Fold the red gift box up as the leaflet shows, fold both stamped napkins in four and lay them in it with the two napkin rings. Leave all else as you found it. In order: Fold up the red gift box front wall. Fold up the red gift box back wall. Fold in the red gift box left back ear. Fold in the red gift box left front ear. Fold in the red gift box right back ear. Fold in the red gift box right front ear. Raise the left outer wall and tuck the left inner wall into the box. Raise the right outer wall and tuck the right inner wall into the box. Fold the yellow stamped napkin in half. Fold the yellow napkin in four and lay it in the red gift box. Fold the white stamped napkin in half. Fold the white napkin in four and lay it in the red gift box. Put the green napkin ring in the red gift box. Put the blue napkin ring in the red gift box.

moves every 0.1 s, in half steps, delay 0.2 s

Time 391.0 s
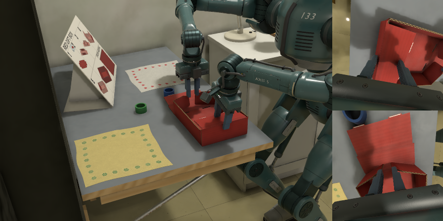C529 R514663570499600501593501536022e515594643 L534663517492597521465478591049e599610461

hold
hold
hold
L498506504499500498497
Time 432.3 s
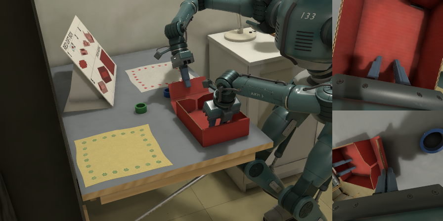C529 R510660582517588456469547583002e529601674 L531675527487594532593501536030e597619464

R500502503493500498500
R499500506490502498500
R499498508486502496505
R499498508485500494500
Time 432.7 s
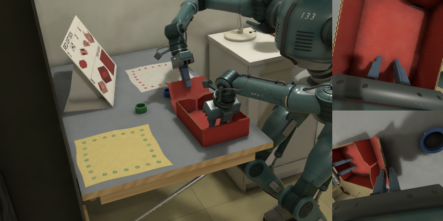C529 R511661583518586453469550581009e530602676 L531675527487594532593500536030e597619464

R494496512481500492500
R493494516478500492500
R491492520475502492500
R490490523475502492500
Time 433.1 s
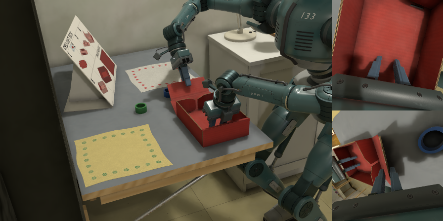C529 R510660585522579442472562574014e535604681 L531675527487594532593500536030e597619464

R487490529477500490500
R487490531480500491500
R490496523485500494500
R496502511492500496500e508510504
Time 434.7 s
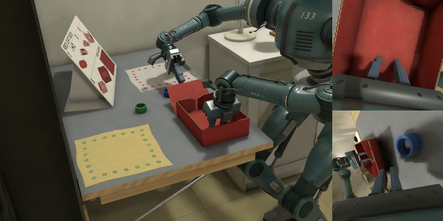C529 R506663597530554422481584551014e547625687 L531675527487594532593500536030e597619464

R510516474
R508500475
R506488482499500498506
R504482486
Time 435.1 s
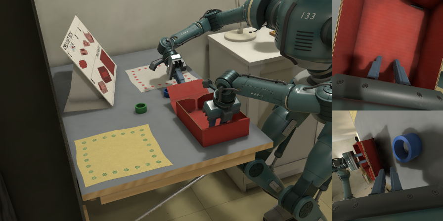C529 R507667592530553421481585550014e546630685 L531675527487594532593500536030e597619464

R505478483496500498508
R505476481
R505478481496500498508
R508480478496500498500
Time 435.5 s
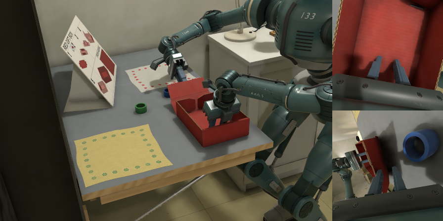C529 R509663589530552420482585549026e546630685 L531675527487594532593500536030e597619464

R510482477494500499508
R508486475494500499500
R508486475496500498505
R510488474
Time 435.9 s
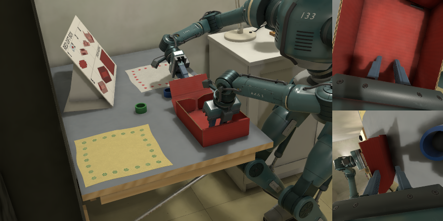C529 R510659585531549419483587546041e545630684 L531675527487594532593500536030e597619464

R510490474499500498505
R509494472
R509494472
R509494472
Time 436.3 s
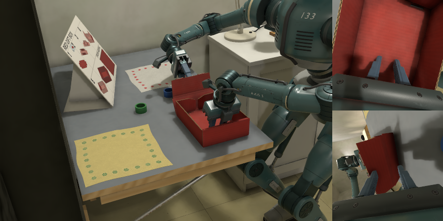C529 R513656579531547418484588544051e543633681 L531675527487594532593500536030e597619464

R510496474500500500504
R510498474
R510498471
R510500471
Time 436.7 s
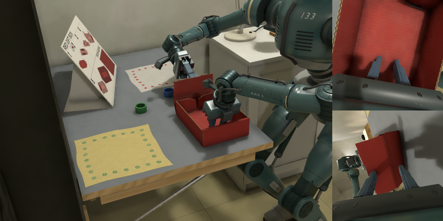C529 R514655573531547417484588544055e541635678 L531675527487594532593500536030e597619464

R510502474
R510504474
R510504477500500500503
R506504482
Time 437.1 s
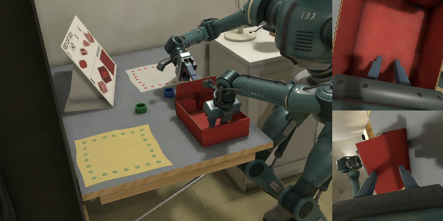C529 R517655567531547417484588544055e540638675 L531675527487594532593500536030e597619464

R504502489
hold
R499500498
hold
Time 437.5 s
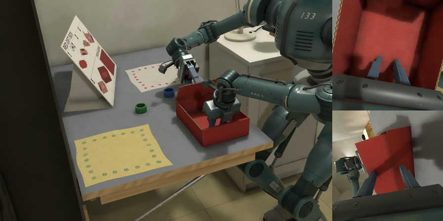C529 R518656564531547417484588544058e539639673 L531675527487594532593500536030e597619464

hold
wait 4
R499502498503500500500
R501504494
R502506490507500502500
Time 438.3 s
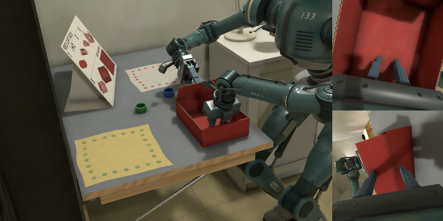C529 R518655564531548418483588545058e539639673 L531675527487594532593500536030e597619464

R504508489511500504500
R504508489515500506500
R504508489518500506500
R504508492518498506500
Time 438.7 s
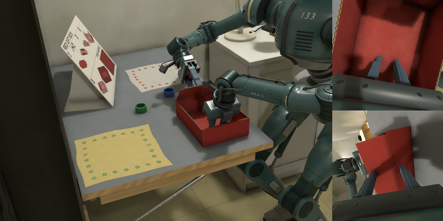C529 R518657562529554421481584551058e537638671 L531675527487594532593500536030e597619464

R502508493519498508500
R502508493521500506500
R502506493521500506500
R503508495522498508500
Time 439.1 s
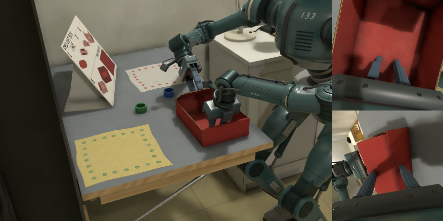C529 R519658561526565429477576561058e534637668 L531675527487594532593500536030e597619464

R503508495522498508500
R503510495521500506500
R503510495521500506497
R502510496522498508500
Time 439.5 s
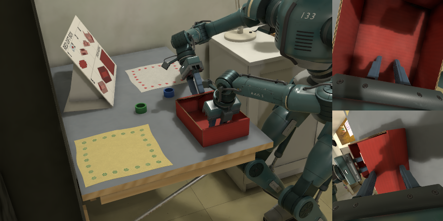C529 R519659560522578441473563573058e529635661 L531675527487594532593500536030e597619464

R502508496522498508500
R502508496521500506500
R502510496519500508500
R502510496519498508500
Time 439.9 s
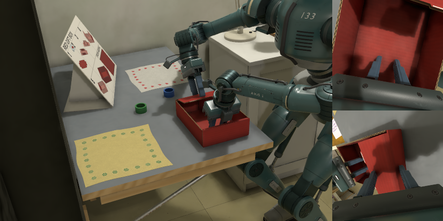C529 R519660560518586452470551581055e525634656 L531675527487594532593500536030e597619464

R503510497521498506496
R502510499521500506500
R502510499521500506496
R502510499521500506500
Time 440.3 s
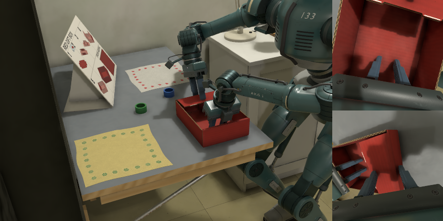C529 R519662559512594468467535588052e521632648 L531675527487594532593500536030e597619464

R503510497521498506497
R502510499521498506500
R502512499521500506496
R502512499521500506500
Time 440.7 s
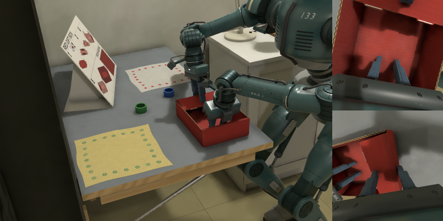C529 R519663560506598483466518592047e519630640 L531675527487594532593500536030e597619464

R502514499518498506495
R502516499517498505500e494492474
R502516499515500503497e492486478
R502514499511500504500e493484485
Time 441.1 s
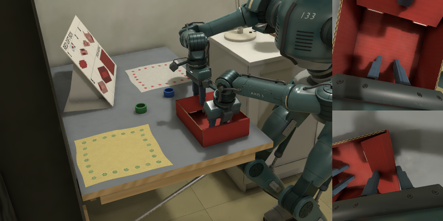C529 R519665560501600498465502594041e517628634 L531675527487594532593500536030e597619464

R500512500506500501500e496488495
R502510499502498499500
hold
hold
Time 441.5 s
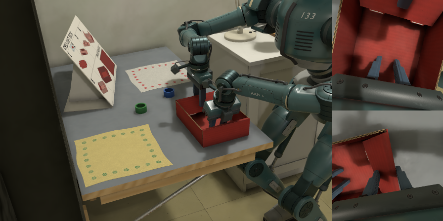C529 R519666560499600504465496594040e516625631 L531675527487594532593500536030e597619464

R500508500502500499497
R500512503502500499496e498494501
R500516503503500500500e497490503
R501520502e500500500
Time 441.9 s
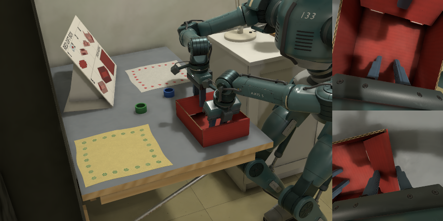C529 R519667561498600504465495594037e516624632 L531675527487594532593501536030e597619464

R500522503504500499500
R500522503506498501500
R500524503
R500524503503500500500
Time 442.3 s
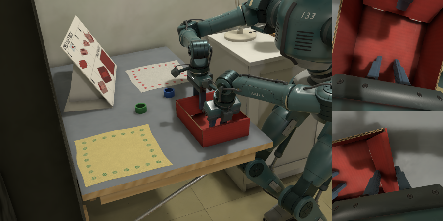C529 R519670561497600507465492593037e516624631 L531675527487594532593501536030e597619464

R500522503506500501500
R500516503
R500512503
R500508503502500499490
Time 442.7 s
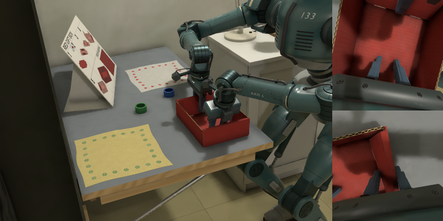C529 R519673562496599510465490593037e516625630 L531675527487594532593500536030e597619464

R498504501499500498500
R498502501496500498490
R498500501499500498490
R500500503499500498490
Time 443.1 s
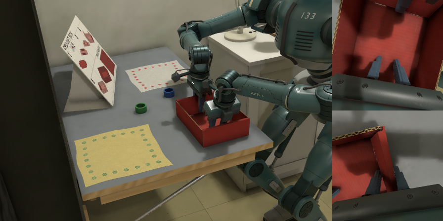C529 R518673562497600507465492593029e516625632 L531675527487594532593501536030e597619464

R500500503496500498490
R500500503496498498490
R500500503499498498490
R500502503499500498492
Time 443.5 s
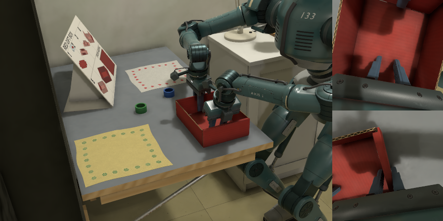C529 R518673563499600503465496594018e516625635 L531675527487594532593500536030e597619464

R500502503499500498493
R500500503499500498494
R500500500499500498495
R500500500500500500495
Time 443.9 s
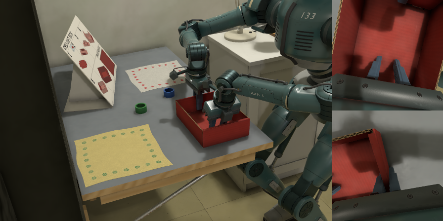C529 R518673564500600500465500594009e517626638 L531675527487594532593500536030e597619463

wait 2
R500502500500500500507
hold
R500506500
R500508500
R500512500
R500516500
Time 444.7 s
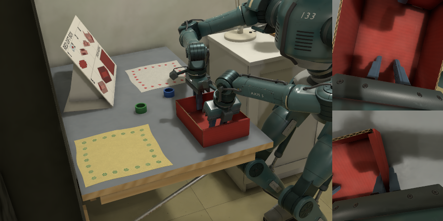C529 R518673564500600500465500594009e517626638 L531675527487594532593501536030e597619464

R500518500
R500520500
R500520500
R500518500
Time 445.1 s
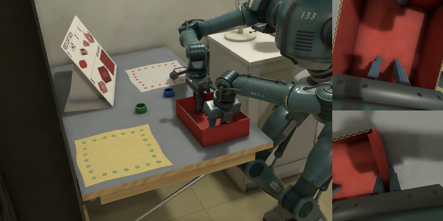C529 R518674564499600500465500594010e517626638 L531675527487594532593501536030e597619464

hold
hold
hold
R500510500500500497510
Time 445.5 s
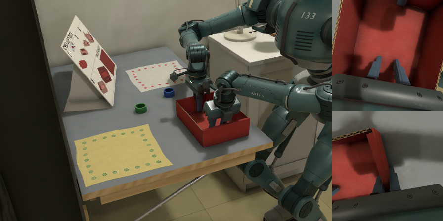C529 R518675564499600500465500594010e517626638 L531675527487594532593501536030e597619464

R501506502500500497519
R500502500
R500490500
R499482498
R497476500
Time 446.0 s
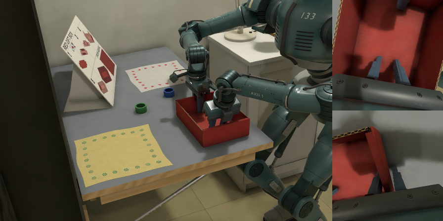C529 R518675564500600500465500594029e517626638 L531675527487594532593500536030e597619464

R498462501
R498448501
R498438501
R497440505e492464499
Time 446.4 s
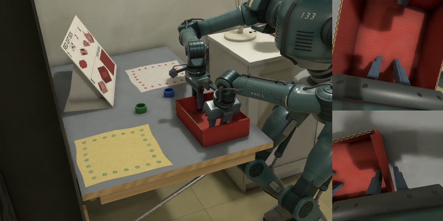C529 R518668564500600500465500594029e516623637 L531675527487594532593500536030e597619464

R493464513e494466512
R492490519e499480521
R496508514e501494514
R498514504
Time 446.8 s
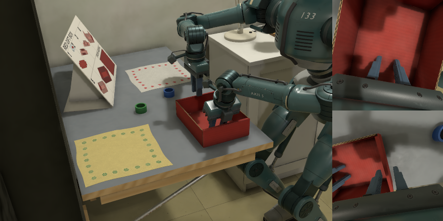C529 R517658566500600500465500594029e515617639 L531675527487594532593500536030e597619464

R500514500
R500514500
R500516500
R500518500
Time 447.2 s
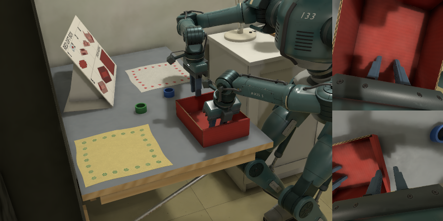C529 R517660567500600500465500594028e515617640 L531675527487594532593501536030e597619464

R498520501
R498522501
hold
hold
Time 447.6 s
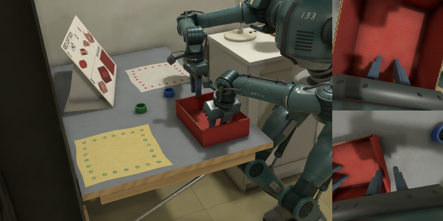C529 R517660567500600499465501594028e515617641 L531675527487594532593501536030e597619464

hold
R500516503 L500506503
R500512503 L500504503
R498504501 L500498503
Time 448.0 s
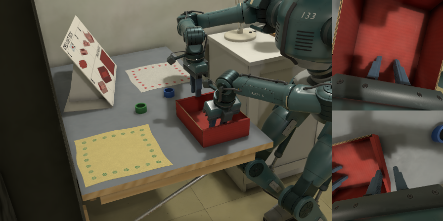C529 R517660567500600499465501594028e515617641 L531675527487594532593501536030e597619464

R498494501 L501494502
R500482500503504500500 L500486500499500498500
R502474499501510502500 L500478497499500498503
R500474497501520502500 L500468497496500498500
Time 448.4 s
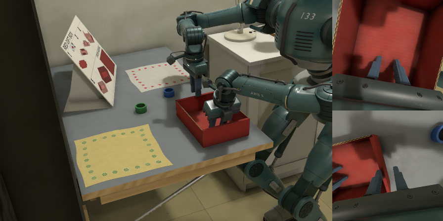C529 R517659567501600500466500594029e515616640 L532675527488594532593500536030e597618463

R499478496500530500500 L502462496493500498504
R501482494500536500500e497482493 L503458495490502498500
R499488496500536500500e496470498 L502458493490502498500
R495490494500536500500 L501460492492500496500
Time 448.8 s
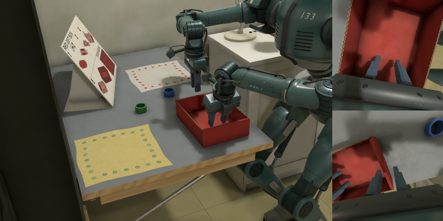C529 R517654566500600500482500598029e514613639 L532667526489595528593500536035e596614464

R492492493500536500503 L500462490492500496504
R491492492500536500500 L499464486490500498500
R490492490500536500504 L496468480490500498500
R487492487500536500500 L494476474491500495500
